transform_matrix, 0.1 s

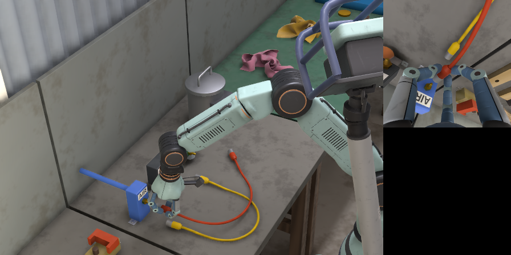R 507 264 74, 18 -1 -98, -16 99 -4, 16, tips 0 -20 145, 11 9 144, -11 8 145. Base. Camera -289 1318 1347, 44 -67 -60, -86 -51 -5
matrix: -0.970 -0.162 0.180 0.507 -0.165 0.986 -0.006 0.264 -0.176 -0.036 -0.984 0.074; gripper: 0.016; thumb: 0.000 -0.020 0.145; index: 0.011 0.009 0.144; middle: -0.011 0.008 0.145
base: 0.000 0.000 0.000

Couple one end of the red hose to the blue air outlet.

matrix: -0.971 -0.155 0.184 0.510 -0.159 0.987 -0.007 0.266 -0.181 -0.036 -0.983 0.073; gripper: 0.021; thumb: 0.000 0.010 0.128; index: -0.020 -0.011 0.117; middle: 0.019 -0.012 0.117
